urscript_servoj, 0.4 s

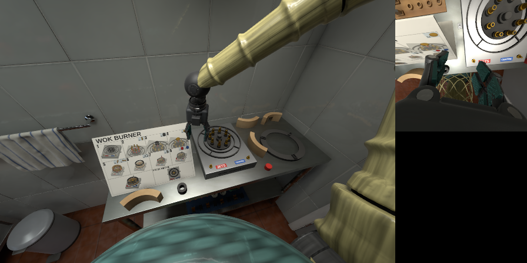R joints 149 24 38 127 -49 -51 80, 547 -79 261, 1 0 -100, -29 -96 0, 64. Torso joints 676. Base. Camera 131 -13 679, 72 -11 -69, -16 -99 0
servoj([2.6067, 0.4118, 0.6567, 2.2224, -0.8619, -0.8835, 1.3942])
rq_move(110)
set_torso([0.676])
set_base([0.000, 0.000, 0.0000])

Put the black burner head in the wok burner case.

servoj([2.5839, 0.2294, 0.6923, 2.3647, -0.9097, -0.6571, 1.6288])
set_torso([0.677])
set_base([0.000, 0.000, -0.0005])
